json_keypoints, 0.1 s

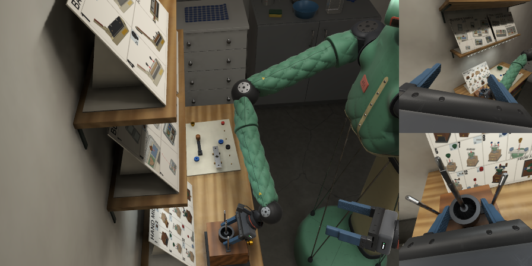R 749 305 125, 80 -3 -60, -3 -100 0, 70. L 528 610 683, 82 -55 -16, -57 -74 -35, 110. Base. Camera 863 1073 1495, -4 -70 -72, -99 10 -5
{"right": {"points": [653.7, 308.0, 197.5, 750.8, 349.8, 125.1, 748.2, 260.1, 125.5]}, "left": {"points": [430.1, 676.5, 702.4, 490.9, 561.8, 660.4, 565.3, 658.2, 705.8]}, "base": [0.0, 0.0, 0.000]}

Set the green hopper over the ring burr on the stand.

{"right": {"points": [633.3, 308.1, 204.0, 730.5, 350.0, 131.7, 727.9, 260.2, 132.1]}, "left": {"points": [430.0, 676.6, 702.4, 490.8, 561.7, 660.6, 565.2, 658.2, 705.9]}, "base": [-0.1, 0.2, 0.000]}
